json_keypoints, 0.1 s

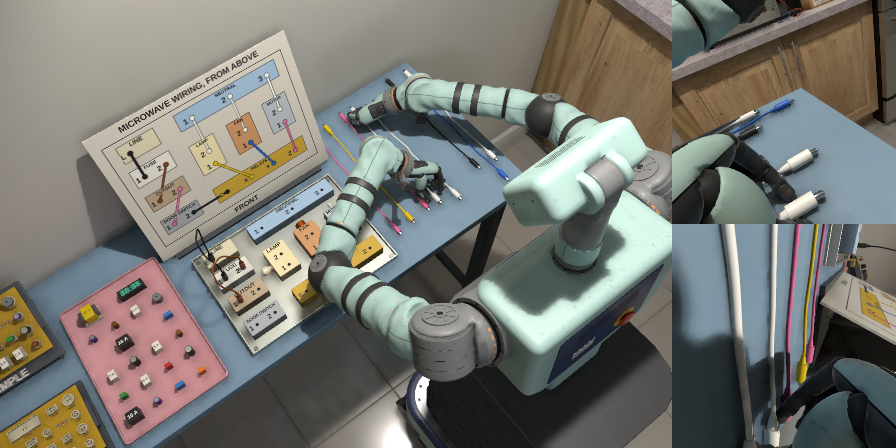R 715 -56 10, 76 0 -64, 0 100 0, 11, tips 12 23 104, 12 57 105, 5 37 62. L 409 -52 12, -42 0 -91, 0 100 0, 11, tips 13 -22 105, 13 -56 106, 5 -37 62. Base. Camera -120 510 1289, 42 -23 -88, -58 -81 -6
{"right": {"points": [622.9, -55.5, 87.0, 714.6, -71.3, 9.6, 714.7, -40.0, 9.6], "thumb": [12.2, 22.8, 103.9], "index": [12.5, 56.8, 105.4], "middle": [5.1, 36.6, 62.5]}, "left": {"points": [460.0, -51.8, 121.1, 409.2, -36.5, 12.3, 409.2, -67.7, 12.4], "thumb": [13.4, -22.4, 104.5], "index": [12.8, -56.0, 105.6], "middle": [5.5, -36.6, 62.0]}, "base": [0.0, 0.0, 0.000]}

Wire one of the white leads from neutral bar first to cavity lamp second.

{"right": {"points": [622.8, -57.1, 85.2, 714.2, -70.5, 7.6, 714.3, -44.6, 7.5], "thumb": [13.1, 25.5, 104.2], "index": [13.0, 51.2, 105.4], "middle": [5.0, 36.7, 62.7]}, "left": {"points": [460.0, -51.8, 120.0, 409.2, -36.2, 11.2, 409.2, -68.1, 11.3], "thumb": [12.1, -22.1, 104.9], "index": [12.6, -56.0, 105.6], "middle": [5.4, -36.7, 62.2]}, "base": [0.0, -0.1, 0.000]}
